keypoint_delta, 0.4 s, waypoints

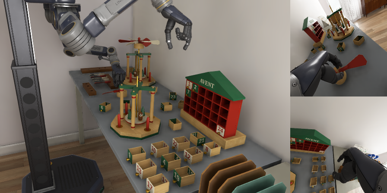R 122 125 824, 0 100 0, 100 0 -8, 22, tips 15 21 124, 15 73 126, 7 43 74, -10 40 66, -21 39 59. L -175 489 1433, -6 98 -19, -60 12 79, 18, tips 15 -31 124, 24 -63 125, 7 -65 128, -10 -40 66, -22 -39 60. Base. Camera 568, 1 37 93, 100 -4 0

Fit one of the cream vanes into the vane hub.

R500500500495501501504501500t500500500i501500499m500500500r500500500l500500500 L494496502503500497497501504t500500500i500500500m499502497r500500500l500500500 B500500500
